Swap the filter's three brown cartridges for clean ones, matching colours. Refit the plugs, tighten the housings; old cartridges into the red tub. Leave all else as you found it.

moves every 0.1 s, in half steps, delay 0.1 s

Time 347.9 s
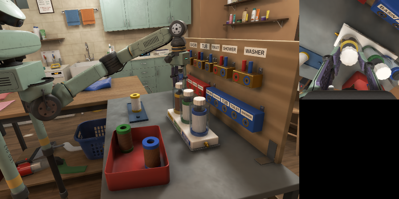C521 R531559458500600500564500423042e448531477

hold
R500500500500462500500
R500500500500424500500
R501498502500398500500
R501498502500390500500
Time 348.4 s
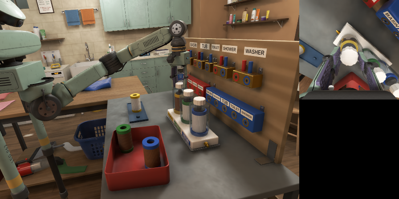C521 R531559458500600500582500442042e448530477

R500498500500386500500
R500498500500384500500
R500498500500382500500
R500498500500384500500
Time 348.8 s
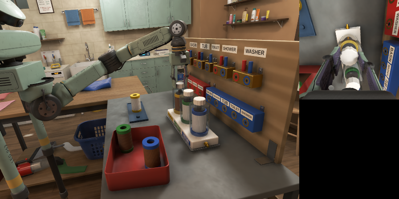C521 R531559458500600500598500518042e448528477

R500498500500382500500
R498498501500382500500
R498498501500384500500
R500498500500384500500
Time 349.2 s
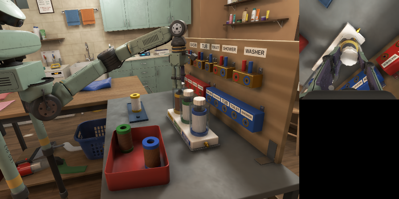C521 R531559458500600500554500584042e447526476

R500498500500384500500
R500498500500382500500
R498498501500382500500
R498498501500384500500
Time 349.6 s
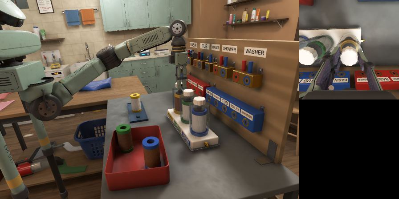C521 R531559458500600500474500597042e446524476

R500498500500384500500
R500498500500386500500
R500498500500384500500
R500498500500384500500
